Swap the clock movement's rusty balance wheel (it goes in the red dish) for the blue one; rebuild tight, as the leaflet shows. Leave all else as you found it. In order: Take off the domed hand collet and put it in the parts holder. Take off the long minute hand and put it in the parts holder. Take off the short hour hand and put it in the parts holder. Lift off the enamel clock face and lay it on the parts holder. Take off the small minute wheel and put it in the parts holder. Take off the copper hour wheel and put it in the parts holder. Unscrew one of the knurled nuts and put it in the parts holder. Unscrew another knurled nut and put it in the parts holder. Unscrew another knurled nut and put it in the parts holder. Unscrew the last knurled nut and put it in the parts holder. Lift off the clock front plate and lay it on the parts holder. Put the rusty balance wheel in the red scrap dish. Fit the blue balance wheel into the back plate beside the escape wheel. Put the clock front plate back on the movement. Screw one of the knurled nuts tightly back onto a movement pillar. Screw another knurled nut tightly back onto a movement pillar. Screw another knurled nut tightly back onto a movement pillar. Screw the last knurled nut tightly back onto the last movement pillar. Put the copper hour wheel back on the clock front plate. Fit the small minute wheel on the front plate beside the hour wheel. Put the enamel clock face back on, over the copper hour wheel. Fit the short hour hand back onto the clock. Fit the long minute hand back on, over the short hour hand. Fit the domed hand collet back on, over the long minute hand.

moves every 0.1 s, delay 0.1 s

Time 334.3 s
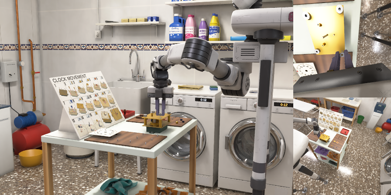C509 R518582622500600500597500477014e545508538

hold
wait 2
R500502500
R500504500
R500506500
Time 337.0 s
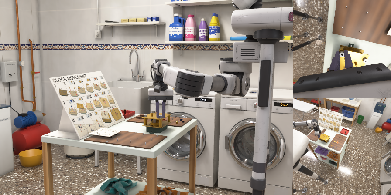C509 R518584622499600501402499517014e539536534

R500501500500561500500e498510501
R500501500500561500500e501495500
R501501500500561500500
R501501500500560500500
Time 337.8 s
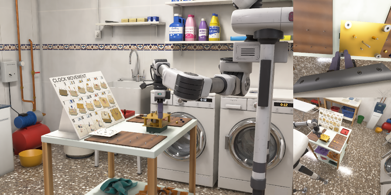C509 R518584622500600501531499595014e538537535

R501501500500560500500
R501501500500557500510
R501501500500537500507
R501501500500512500500
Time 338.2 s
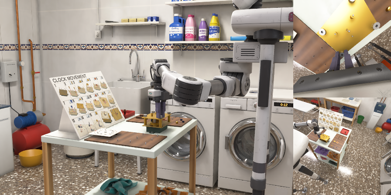C509 R518584622500600501587500550014e537542535

R501501500500479500500
R501501500500453500500
R500500500500440500500
R500500500500438499500
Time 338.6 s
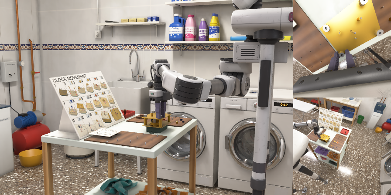C509 R518584622500600501551499586021e538538535

R500500500500438499500
R499500500500437500500
R499499500500437500500
R500499500500438500500
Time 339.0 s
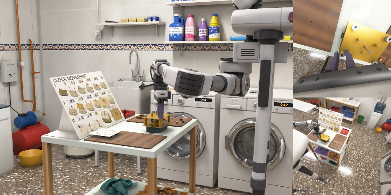C509 R518584622500600501466499594021e539532534

R500500500500438500500
R500500500500438500500
R500500500500438500500
R500500500500438500500
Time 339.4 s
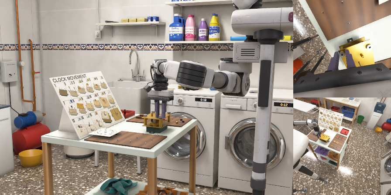C509 R518584622500600501406500534021e541525535

R500500500500438500500
R500500500500438500500
R500499499500438500500
R500499499500438500500
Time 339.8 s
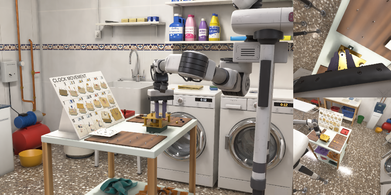C509 R518584622500600500414500449021e543517536

R500500500500438500500e503490501
R500500501500438501500e499501500
R500500500500438500500
R500500500500437500500e499501500
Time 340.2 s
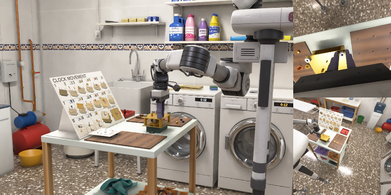C509 R518584622500600500495500400021e544513536

R500500500500437500500e500500500
R500500501500438500500e498504499
R499500500500438500500e499501501
R500500500500438500500
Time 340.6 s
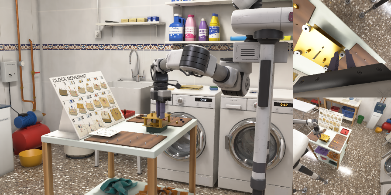C509 R518584622500600500566500425021e543514536

R500500499500438500500
R500500500500442500479e505482505
R500500500500462500500
hold
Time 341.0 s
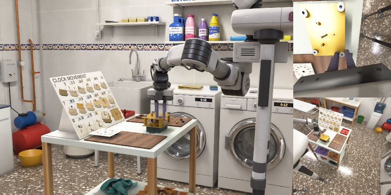C509 R518584622500600500600500491021e545508538

hold
R500500500500500500500
hold
hold
hold
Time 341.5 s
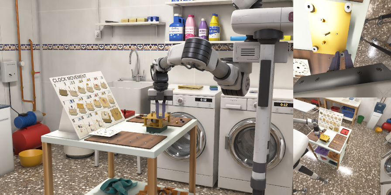C509 R518584622500600500600500493015e545508538

R500500500500524500500
R500500500500549500500
R500500500500561500500
R500500500500562500500
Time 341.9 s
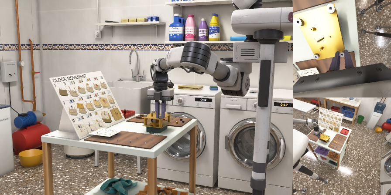C509 R518584622500600500582500443015e544513536

R500500500500562500500e494523496
R500500500500562500500
R501500500500562500500
R501501500500562500500
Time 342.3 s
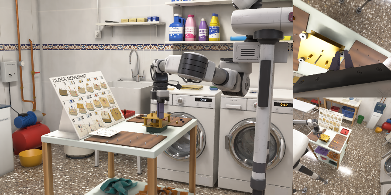C509 R518584622500600500508500400014e541521535

R501501500500563500500
R501501500500563499500
R501501500500562499500e496520498
R501501500500562500500
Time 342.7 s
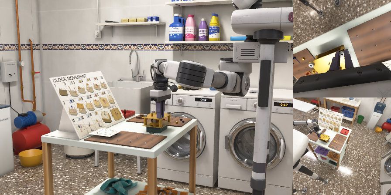C509 R518584622500600500428500430014e540529535

R501501500500562500500
R501501500500562499500
R501501500500562499500e497517500
R501501500500563500500
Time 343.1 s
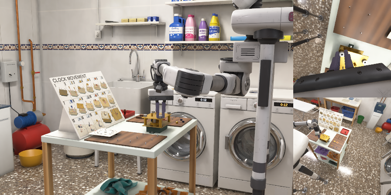C509 R518584622500600501401500511014e538535535

R501501500500563500500
R500501500500562500500e500500500
R500501500500562499500e501496498
R500501500500562499500
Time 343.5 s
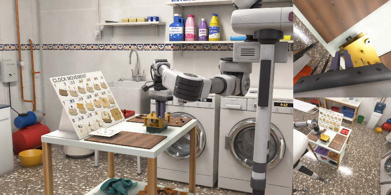C509 R518584622500600501445499584014e538537535

R500501500500562500500
R500501500500562500500e501495499
R500501500500562500500
R500501500500562500500
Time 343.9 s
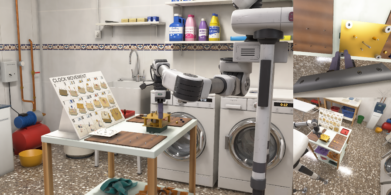C509 R518584622500600501529499596014e538537535

R500501500500562500500
R500501500500559500510
R500501501500539500507
R501501501500512500500
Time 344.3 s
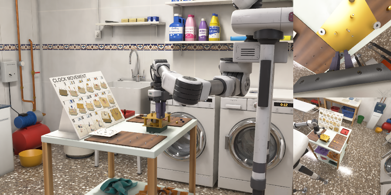C509 R518584622500600500587500549014e537542535

R501501501500478500500
R500501501500453500500
R499500500500440500500
R500499500500438500500
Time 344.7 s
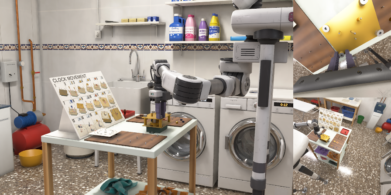C509 R518584622500600500551500586021e538538535

R500499500500438500500
R500500500500438500500
R500500499500437500500
R500500500500437500500
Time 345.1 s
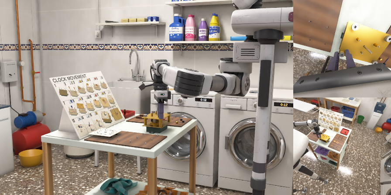C509 R518584622500600500467500594021e539532535

R500500500500438500500
R500500500500438500500
R499499500500438501500
R500499500500438501500
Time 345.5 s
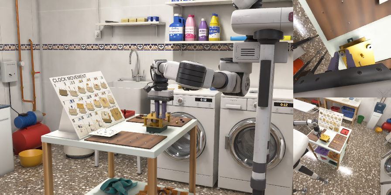C509 R518584622500600500406500534021e541525535

R500500500500438500500
R500500500501438500500
R499500500500438500500
R500500499500438500500
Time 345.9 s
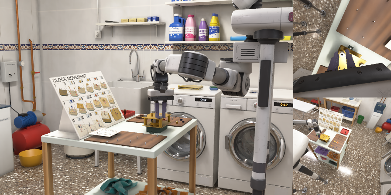C509 R518584622500600500414500450021e543517536

R500500500500438500500e503488502
R500500500500438501500e501498499
R500500500500438500500e500499500
R500500500500438500500e499504499
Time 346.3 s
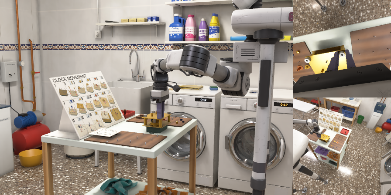C509 R518584622500600500484500401021e543514536

R500500500500437500500
R500500500500438500500e500501500
R500499500500438500500e500501500
R500500500500438500500
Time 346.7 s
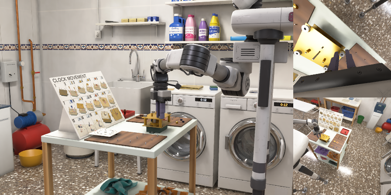C509 R518584622500600500566500425021e543514536

R500500500500438500500e504483504
R500500500500442500479e503487503
R500500500500462500500e501497500
R500500500500484500500
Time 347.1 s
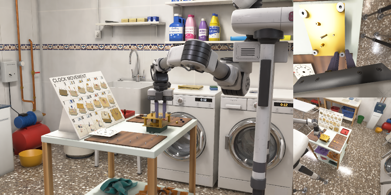C509 R518584622500600500600500490021e545510537

R500500500
hold
hold
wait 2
R500500500500525500500
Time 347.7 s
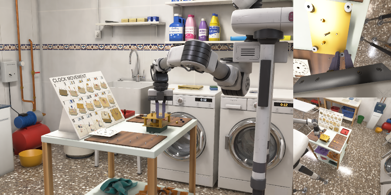C509 R518584622500600500600500493015e545510537

R500500500500549500500
R500500500500561500500e493523496
R500500500500562500500
R500500500500562500500
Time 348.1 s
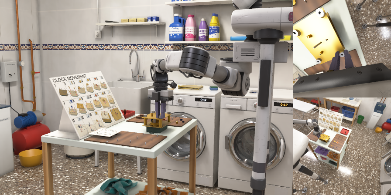C509 R518584622500600500567500426015e542518536

R500500500500562500500
R501500500500562500500e495521499
R501501500500562500500
R501501500500562500500
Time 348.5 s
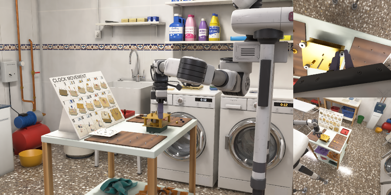C509 R518584622500600500486500401015e540526535

R501501500500563500500
R501501500500563499500
R501501500500562499500
R501501500500562499500e496518501
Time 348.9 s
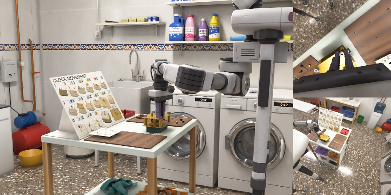C509 R518584622500600501415500448015e539532534

R501501500500562500500
R501501500500562500500
R501501500500562500500
R501501500500563499500e500503499
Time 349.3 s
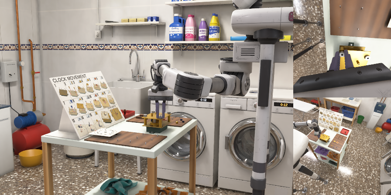C509 R518584622499600501405499533015e538538535

R501501500500563499500e501496499
R501501500500562500500
R501501500500562500500
R501501500500562500500e500500500
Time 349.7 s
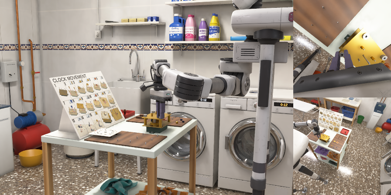C509 R518584622500600501465499594014e538539535

R501501500500562499500e500494501
R501501500500562499500
R501501500500563499500
R501501500500563500500
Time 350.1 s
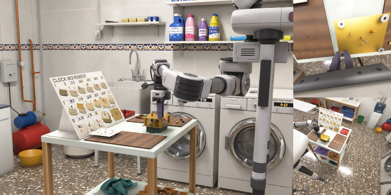C509 R518584622500600501550499587014e538539535

R501501500500558500510
R501501500500538500507
R501501500500512500500
R500500500500479500500
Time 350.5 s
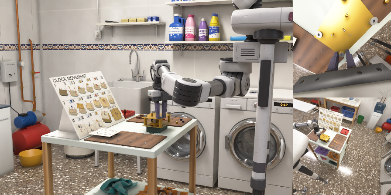C509 R518585622500600500588500548021e537543535

R500499501500453500500
R499500500500440500500
R500500500500438500500
R500500500500438500500
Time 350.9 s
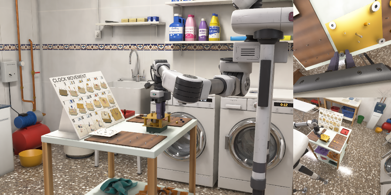C509 R518585622500600501532499595021e538538535

R500500500500437500500
R499500500500437500500
R500500500500438500500
R500499500500438500500
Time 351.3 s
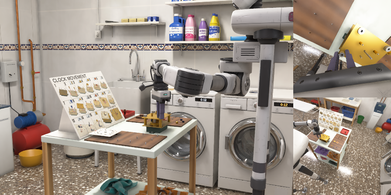C509 R518585622500600500447500585021e539531535

R500500500500438500500
R500500500500438500500
R500500500500438500500
R500499500500438501500
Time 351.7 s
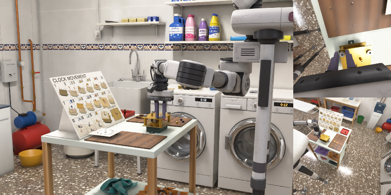C509 R518585622500600500401500513021e541524535

R500499500500438501500
R500500500501438500500
R499500500501438500500
R499500499500438500500
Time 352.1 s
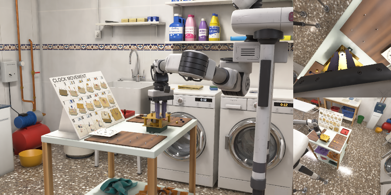C509 R518585622500600501426500432021e543516536

R500500500500438500500e502492502
R500500500500437500500e500501499
R500500500500437500500
R500500500500438500500e499501500
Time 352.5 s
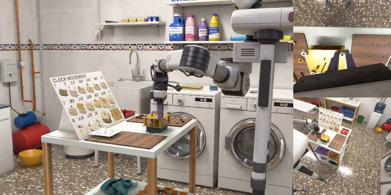C509 R518585622500600500517500401021e544513536

R500500500500438500500e500501500
R500500500500438500500e498506499
R500500500499438500500e499501499
R500500500500438500500
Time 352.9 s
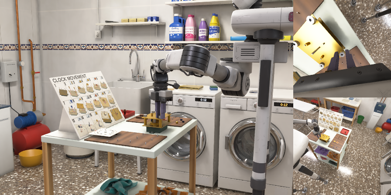C509 R518585622500600500580500441021e543514536

R500500500500442500479
R500499500500462500500
R500500500500485500500
hold
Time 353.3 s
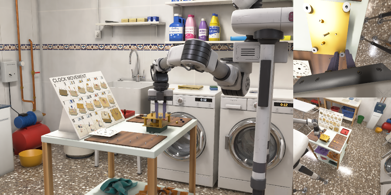C509 R518585622500600500600500492021e545509538

R500500500500500500500
hold
hold
hold
R500500500500524500500
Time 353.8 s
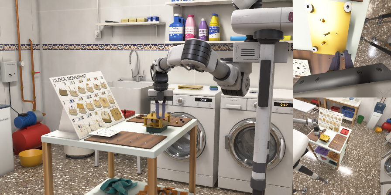C509 R518585622500600500600500492015e545509538

R500500500500549500500e495520494
R500500500500561500500
R500500500500562500500
R500500500500562500500
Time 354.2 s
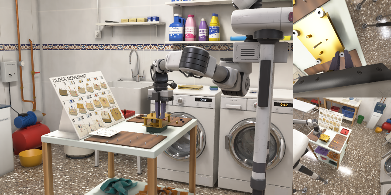C509 R518585622500600500558500419014e542517536

R501500500500562500500
R501500500500562500500e495522497
R501500500500563500500
R501501500500563499500
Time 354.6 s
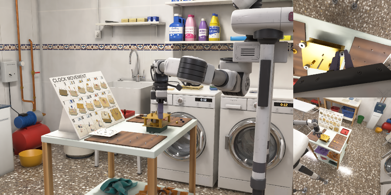C509 R518584622499600500485500401014e541525535

R501501500500562499500
R501501500500562499500
R501501500500562500500
R501501500500562500500e497518500
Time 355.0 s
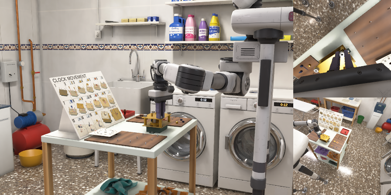C509 R518584622499600501414500449014e539531534

R501501500500562500500
R501501500500562499500
R501501500500562499500
R501501500500563500500
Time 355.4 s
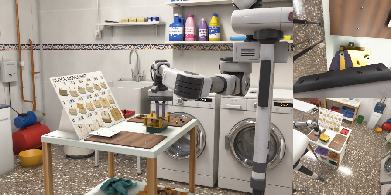C509 R518584622500600501410499543014e538538535

R501501500500563500500e501497499
R500501500500562500500
R500501500500562500500
R500501500500562500500e499501502
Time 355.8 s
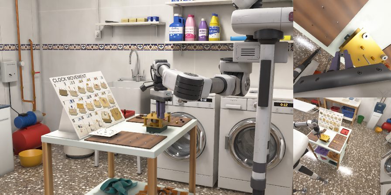C509 R518585622500600501465499594014e538539535

R500501500500562500500e501492500
R500501500500562500500
R500501500500562500500
R500501500500563500500
